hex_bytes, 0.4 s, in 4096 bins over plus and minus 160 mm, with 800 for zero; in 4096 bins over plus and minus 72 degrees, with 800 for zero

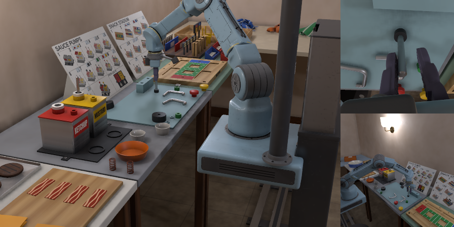R -67 616 1929, 1 100 0, 9 0 100, 25. Base. Camera 688, 0 38 93, 100 1 0

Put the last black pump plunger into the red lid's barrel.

7FA806829800800800FFF800800800
